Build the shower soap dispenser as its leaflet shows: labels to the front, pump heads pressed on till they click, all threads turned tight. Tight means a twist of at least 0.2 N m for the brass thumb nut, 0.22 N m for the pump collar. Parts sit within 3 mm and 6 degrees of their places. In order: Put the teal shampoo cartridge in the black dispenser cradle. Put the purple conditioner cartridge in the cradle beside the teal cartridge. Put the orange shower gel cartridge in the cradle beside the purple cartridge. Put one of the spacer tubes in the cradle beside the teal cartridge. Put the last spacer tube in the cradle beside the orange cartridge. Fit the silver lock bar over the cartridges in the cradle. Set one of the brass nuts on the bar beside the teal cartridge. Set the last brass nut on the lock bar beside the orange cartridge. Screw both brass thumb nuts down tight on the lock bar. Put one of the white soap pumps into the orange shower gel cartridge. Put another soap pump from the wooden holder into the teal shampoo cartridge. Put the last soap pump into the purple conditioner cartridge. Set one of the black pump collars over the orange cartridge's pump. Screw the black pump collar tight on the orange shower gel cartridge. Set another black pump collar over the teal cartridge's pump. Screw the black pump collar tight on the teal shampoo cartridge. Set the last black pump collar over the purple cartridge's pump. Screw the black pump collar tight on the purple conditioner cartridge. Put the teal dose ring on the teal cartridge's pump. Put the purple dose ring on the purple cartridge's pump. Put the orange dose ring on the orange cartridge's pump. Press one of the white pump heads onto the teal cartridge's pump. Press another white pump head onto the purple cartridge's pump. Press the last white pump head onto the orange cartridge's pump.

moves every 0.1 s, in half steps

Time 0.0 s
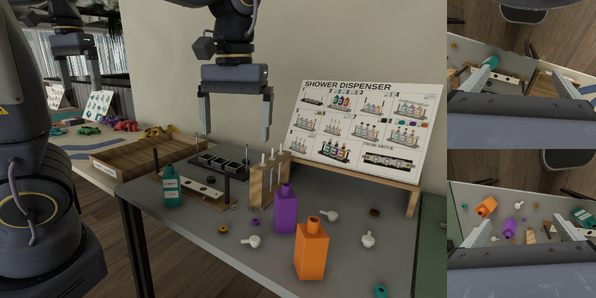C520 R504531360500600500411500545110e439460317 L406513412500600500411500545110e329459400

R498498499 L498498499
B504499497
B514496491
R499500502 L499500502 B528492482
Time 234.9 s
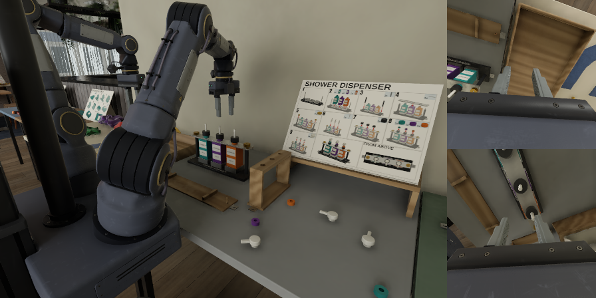C520 R502547479501600499585500553043e480477407 L409540497501600500412500548038e356462441

R551500400496498499500
R551516400
R552522398496500499500
R552526398496500499500
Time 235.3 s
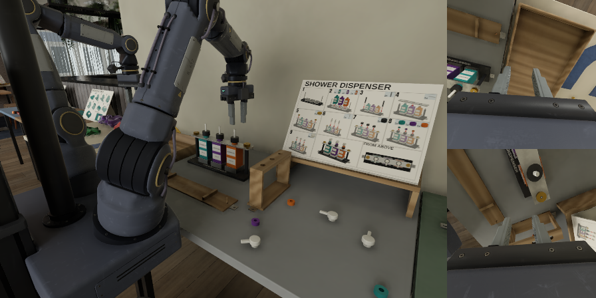C520 R513551457502600497585500553037e484469391 L409540497501600500412500548038e356462442

R551528400496498499500
R550528401
R548528401496498499500
R548528401
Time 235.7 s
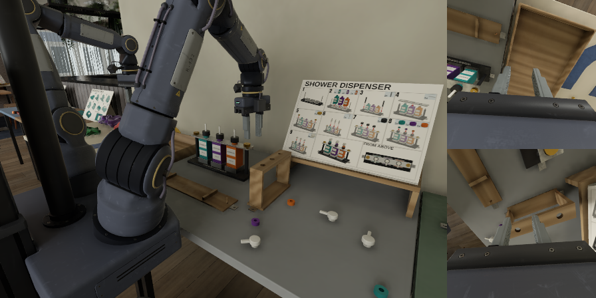C520 R524557436503600495584501555037e487465378 L409540497501600500412500548038e356462442

R551528400497500497500
R550528401497500497500
R551528400
R550528401496498499500
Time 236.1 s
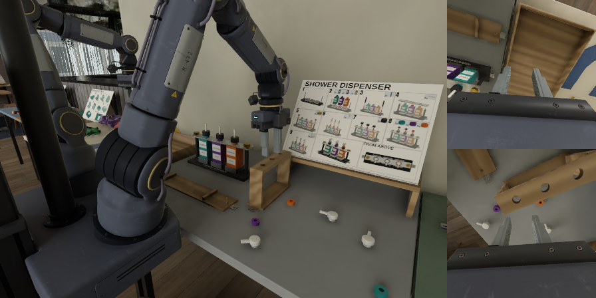C520 R535564414504600493584500555037e489464368 L409540497501600500412500548038e356462442

R550528401
R549528403497498497500
R550528401
R548528401
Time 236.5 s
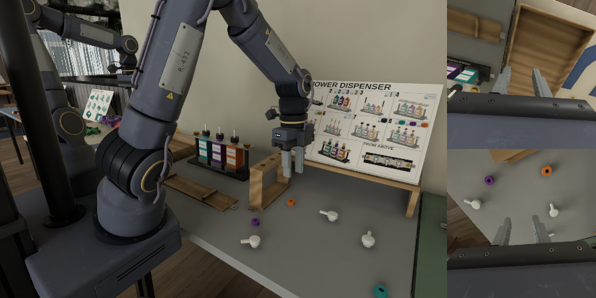C520 R545569396506599491583500556037e492465362 L409540497501600500412500548038e356462442

R550528401496500499500
R549528403497498497500
R549528403497498497500
R549528399
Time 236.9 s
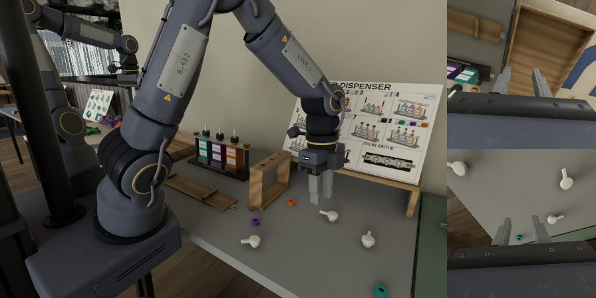C520 R558577372507599489582500557037e497467359 L409540497501600500412500548038e356462442

R549528403496500499500
R551528400497498497500
R548530403497498497500
R547534404e545532478
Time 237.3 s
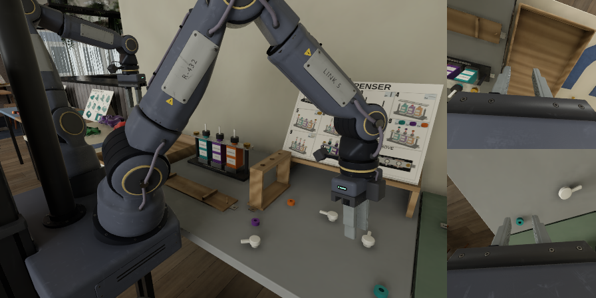C520 R569584350508599487582501558037e504472356 L409540497501600500412500548038e356462442

R547540411497500497500
R534544434
R521544455499498497500
R509526478
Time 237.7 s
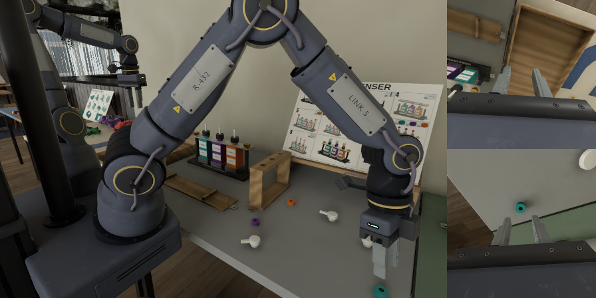C520 R576593337510599486581500558037e514480353 L409540497500600500412500548038e356462442

R503508493
hold
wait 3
R496498500
R495498502
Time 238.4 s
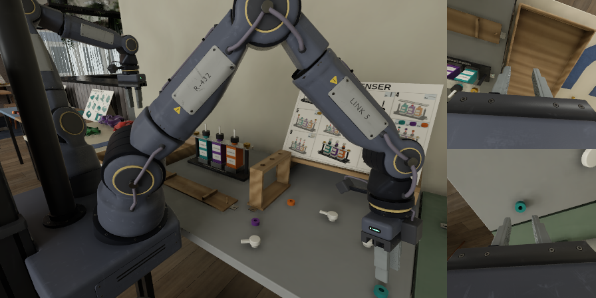C520 R576594337510599486581500558037e515481353 L409540497500600500412500548038e356462442

hold
hold
hold
R499534497
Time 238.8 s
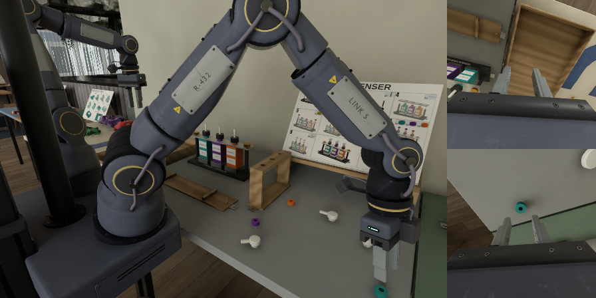C520 R576594337510599486581500558037e515480353 L409540497500600500412500548038e356462442

R500566496
R499564497
R499536497
R496516499
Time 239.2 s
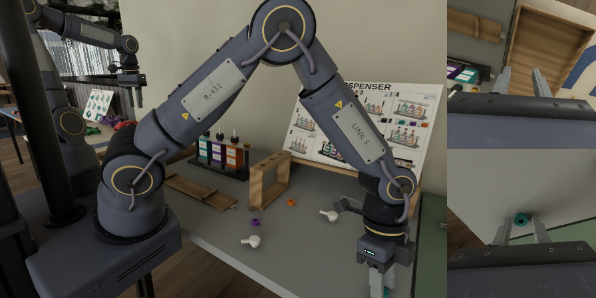C520 R576606337510599486581500558037e521487354 L409540497500600500412500548038e356462442

hold
hold
R498498499498500499475
hold
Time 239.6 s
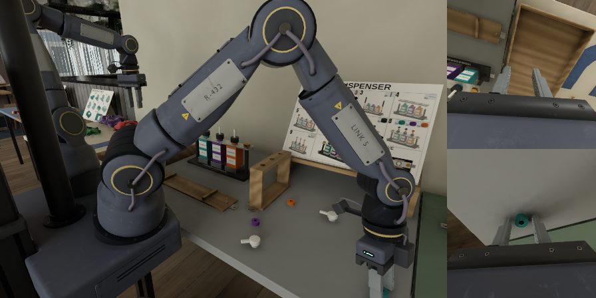C520 R576606337510598486581500558037e521487354 L409540497500600500412500548038e356462442

R497498501500500500500
hold
hold
hold
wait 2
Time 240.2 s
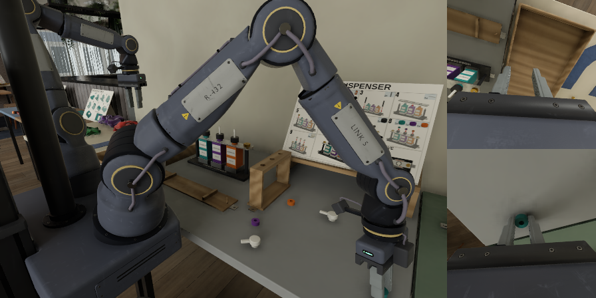C520 R575606337510598486581500558022e521487354 L409540497500600500412500548038e356462442

R497472501500498500500
R495444507500494500500
R485420522500484500500
R474414539500474500500
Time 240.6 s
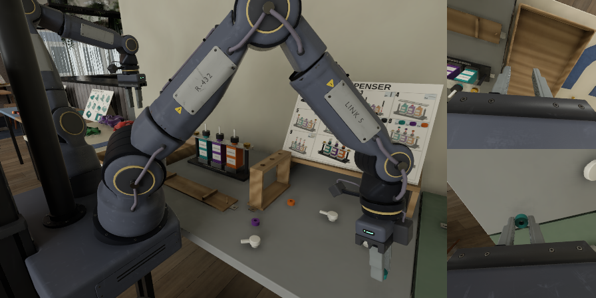C520 R574594340511598487576500565022e515481354 L409540497500600500412500548038e356462442

R464422561500468500500
R456438577500468500500
R450450586500468500500
R447462589499468502500
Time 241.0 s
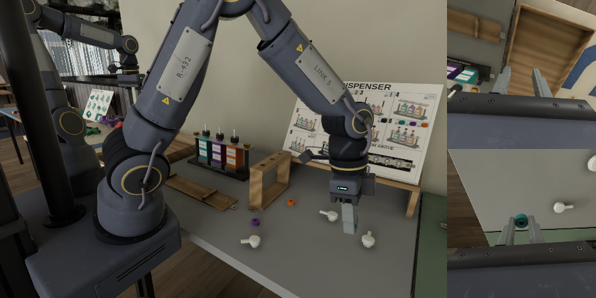C520 R564581358515598490557500582022e501470353 L409540497500600500412500548038e356462442

R444472590501468503500
R446476593502468501500
R445478595500468500500
R445480595500466500500
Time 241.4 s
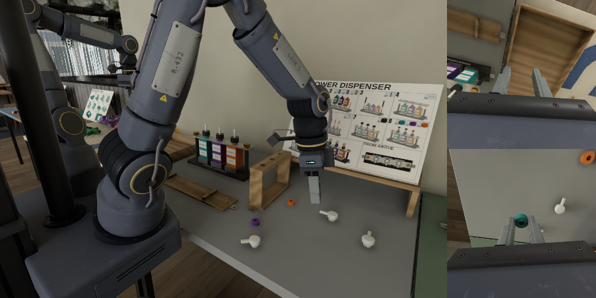C520 R554576376516598493539500592022e493465353 L409540497500600500412500548038e356462442

R444480596500466500500
R444480592502468501500
R444480592502468501500
R442478596500466500500
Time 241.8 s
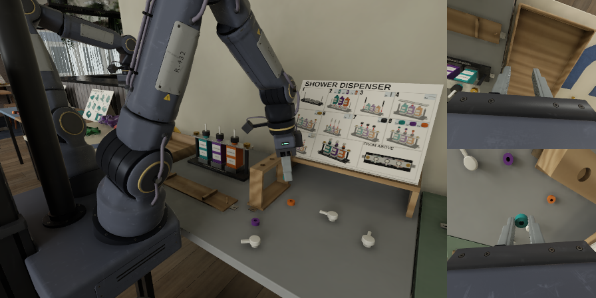C520 R540571399518598498511500599022e490464355 L409540497500600500412500548038e356462442

R444478596500466500500
R445480595502468501500
R445480595501468503500
R446480593500468500500e509504533
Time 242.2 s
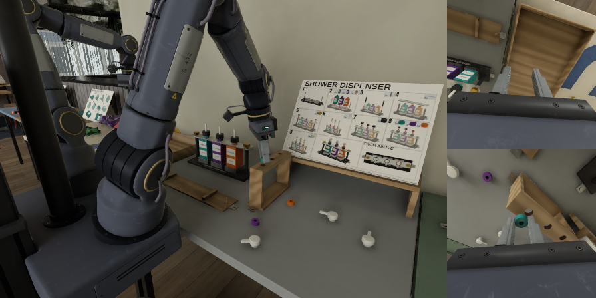C520 R528567420517599502486500599022e489463361 L409540497500600500412500548038e356462442

R442480596500466500500
R443480594502468501500
R443480594502468501500
R443480594500466500500
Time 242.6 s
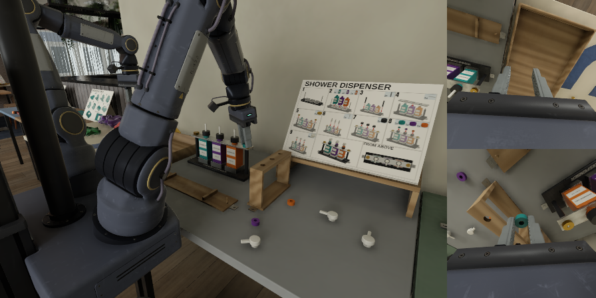C520 R516563441516599506462500593022e491465370 L409540497500600500412500548038e356462442

R443480594500466500500
R445478595502468501500
R443478594502468501500
R444480592500466500500
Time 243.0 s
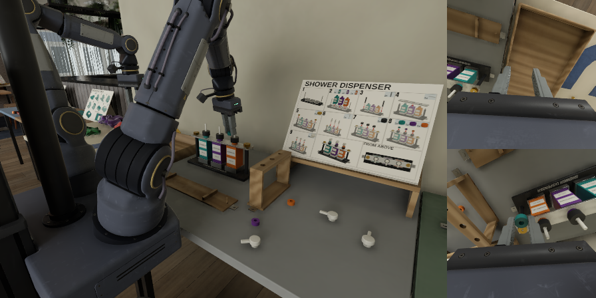C520 R505559460514599510443500582022e490468383 L409540497500600500412500548038e356462442

R443480594500466500500
R443480594502468501500
R444480592503468499500
R444478592503468499500
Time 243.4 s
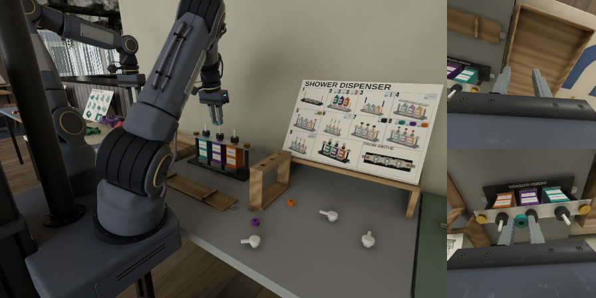C520 R493555481511599513424500565022e487474398 L409540497500600500412500548038e356462442

R446478593502468501500
R447480589502468501500
R454484577500472500500
R465488557501480498500
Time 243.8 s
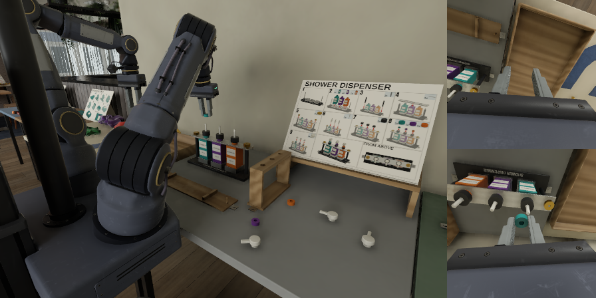C520 R481551502508599515410500544022e482483413 L409540497500600500412500548038e356462442

R480492529503488499500
R493496508502496501500
hold
hold
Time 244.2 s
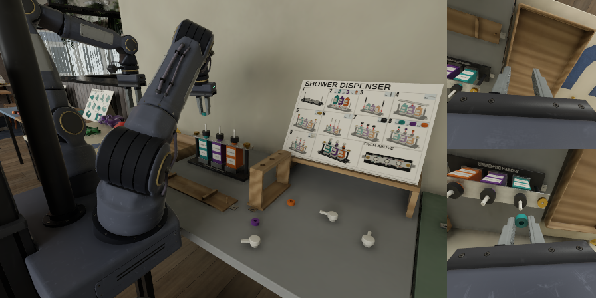C520 R479550504507599516409500542022e480486417 L409540497501600500412500548038e356462441

hold
hold
R501498496
R502498494
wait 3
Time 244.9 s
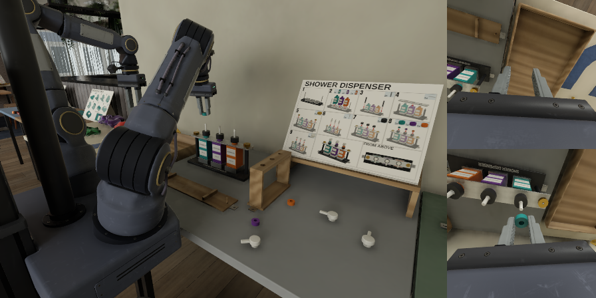C520 R479550504507599516409500542022e480486417 L409540497501600500412500548038e356462442

R501522498
R501544498
R501544498
R501528498
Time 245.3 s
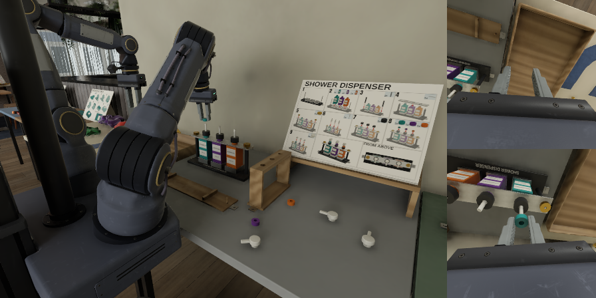C520 R479557504507599516409500542022e481487417 L409540497501600500412500548038e356462442

R501518496
R500514496
R501508496
hold
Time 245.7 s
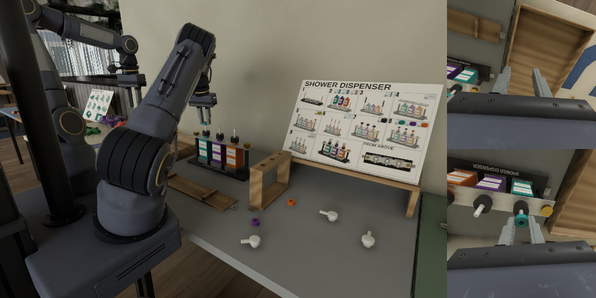C520 R479561504507599516409500542022e481488418 L409540497501600500412500548038e356462441

hold
R499498497
R499500497
R499516497
R501532496
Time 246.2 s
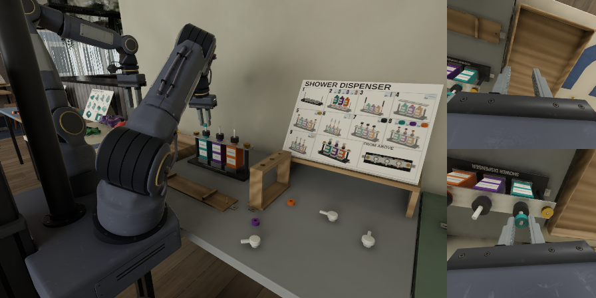C520 R479563504507599516409500542022e481488418 L409540497501600500412500548038e356462441

R501532496
R501522498
R499510497
hold
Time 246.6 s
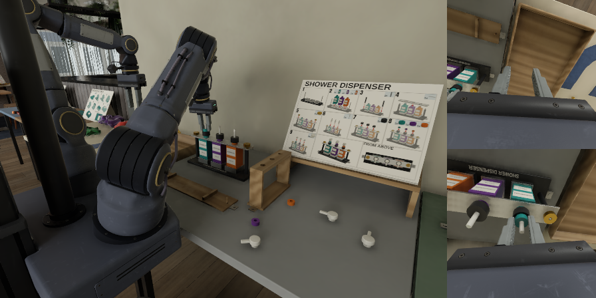C520 R479568504507599516409500542022e482490419 L409540497501600500412500548038e356462441

hold
R501498496500500500514
hold
hold
R499498497
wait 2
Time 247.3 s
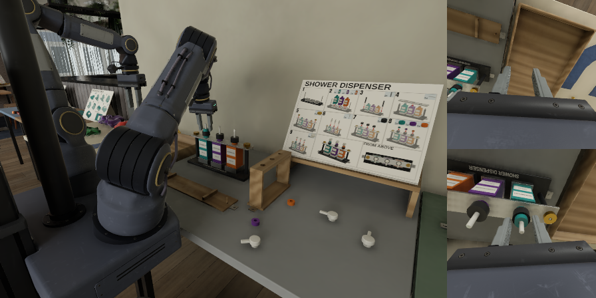C520 R479568504507599516409500542036e482490419 L409540497501600500412500548038e356462442

hold
hold
R501466496e507496494
R502432494500498500500
R506412483500492500500
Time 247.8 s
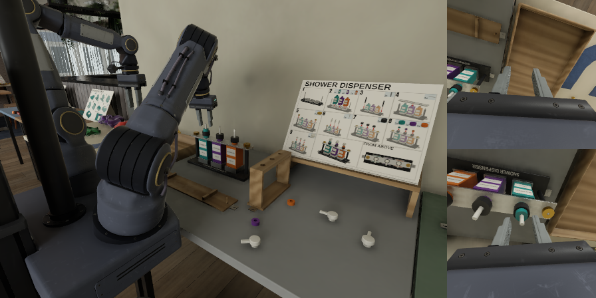C520 R480561504507599516409500541036e482488418 L409540497501600500412500548038e356462442

R511410466500486500500
R522428438500482500500
R532456416500480500500
R537478403500478500500
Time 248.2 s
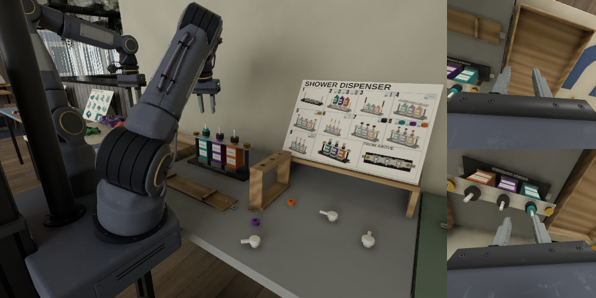C520 R483546494506598516405500531036e487478404 L409540497501600500412500548038e356462442

R536496398499478502500
R536508398499478502500
R538516399500478500500
R536518400500478500500
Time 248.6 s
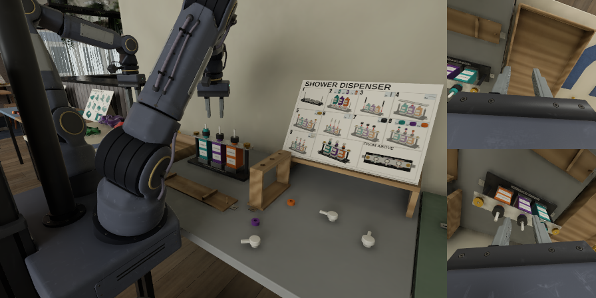C520 R492547470502598518401500512036e494470384 L409540497501600500412500548038e356462442

R536520400498478499500
R538520399498478499500
R537520403500478500500
R536520400499478502500
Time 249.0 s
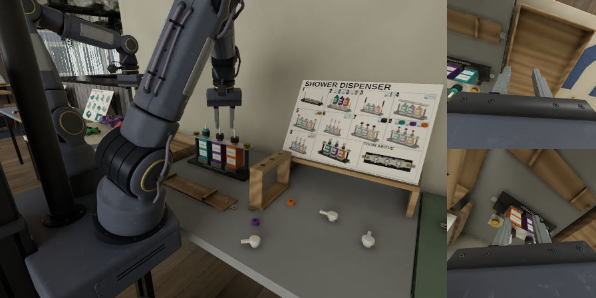C520 R500552449499598518400500495036e495466365 L409540497501600500412500548038e356462442

R536520400498478499500
R536520400498478499500
R535522402500478500500
R536526400500478500500
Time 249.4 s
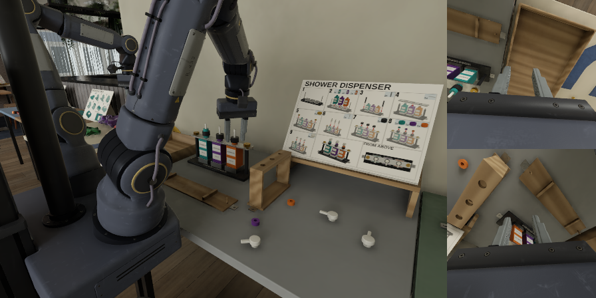C520 R509556427496598517402500479036e490464350 L409540497501600500412500548038e356462442

R534530404500478500500
R532540410498476499500
R531552413498476499500
R527566423500478500500
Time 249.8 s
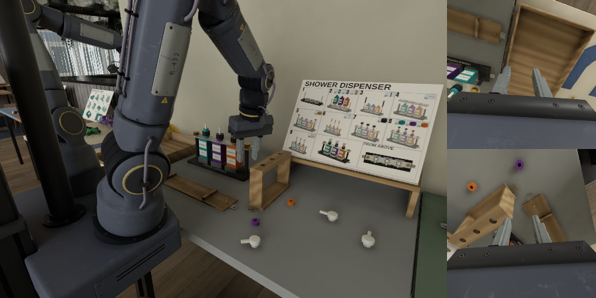C520 R515564410494598516407500464036e486463343 L409540497500600500412500548038e356462442

R524578432500478500500
R517586449498478499500
R512592464498478499500
R506584479501480498500
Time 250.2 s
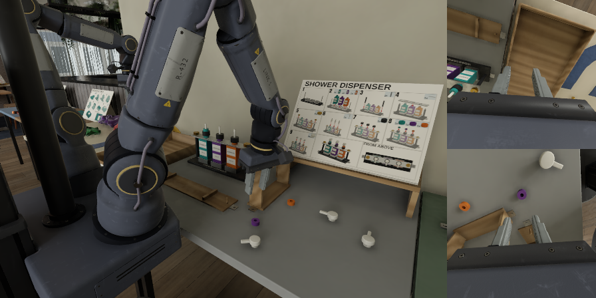C520 R520584396490598515415499447036e496467347 L409540497501600500412500548038e356462442

R502564490501486498500
R500534496
R499510497
R499500497500500500500
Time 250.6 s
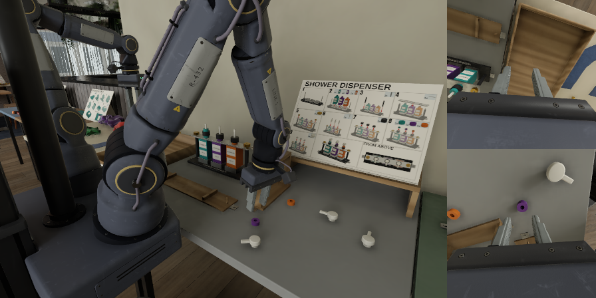C520 R520593395490598514418500442036e503471349 L409540497500600500412500548038e356462442

R498498499
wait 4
R498498499
hold
hold
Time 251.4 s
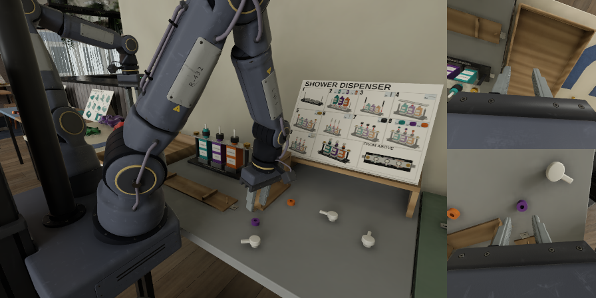C520 R520593395489598514419500442036e503471349 L409540497500600500412500548038e356462442

R496536499
R497570497
R497564497
R499538497
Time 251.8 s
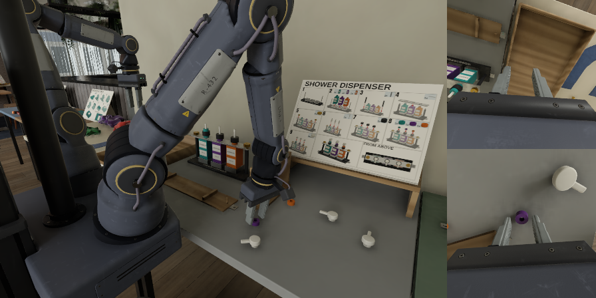C520 R520605395489598514419499442036e511477354 L409540497500600500412500548038e356462442

R498516499
hold
hold
R499498497501500498475
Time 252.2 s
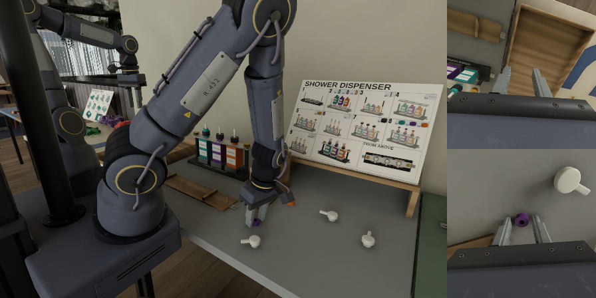C520 R520606395489598514419500442036e512478355 L409540497500600500412500548038e356462442

hold
R498500499500500500500
hold
hold
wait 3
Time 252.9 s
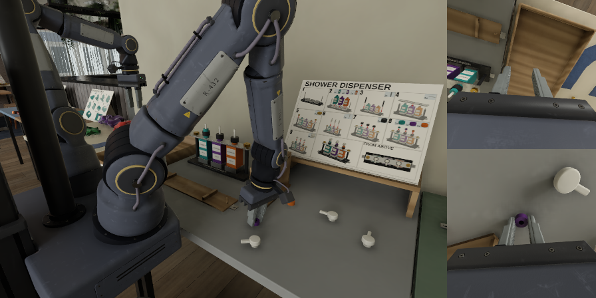C520 R520606395490598514419500442022e512478355 L409540497500600500412500548038e356462442

R498474499
R498444499
R497418501
R496404509
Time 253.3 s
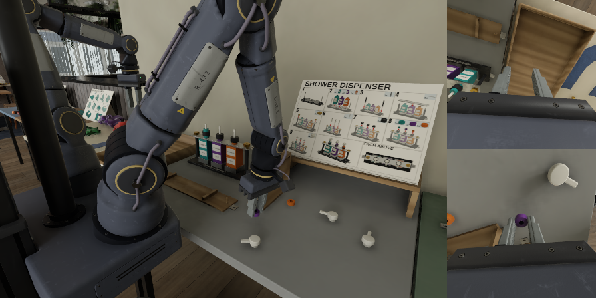C520 R520596395490598514418500442022e504472350 L409540497500600500412500548038e356462442

R494394521
R490398533
R486404548
R483416562
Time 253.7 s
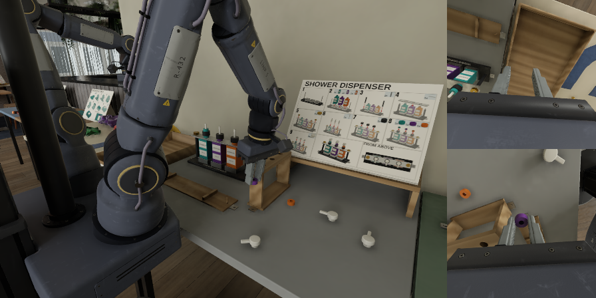C520 R519576400490598514419500442022e490465345 L409540497500600500412500548038e357462442

R478428580
R475442589
R472458596
R473472599
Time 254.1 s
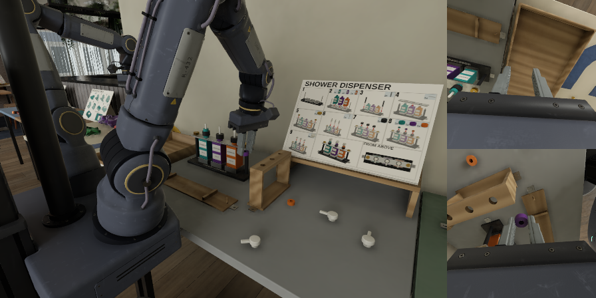C520 R513561421490598514419500442022e492465350 L409540497500600500412500548038e357462442

R472478603
R471482605
R470484602
R471484600e527526575
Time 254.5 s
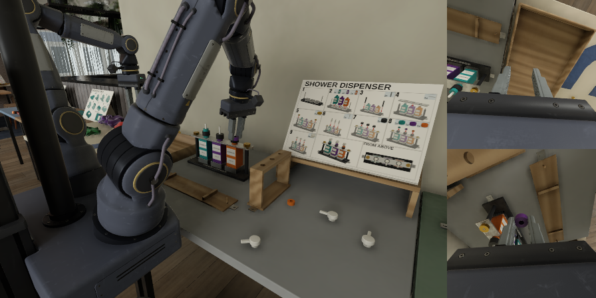C520 R507557443490598514419500442022e499469364 L409540497500600500412500548038e356462442

R472484603
R472484603
R470484602
R473484601
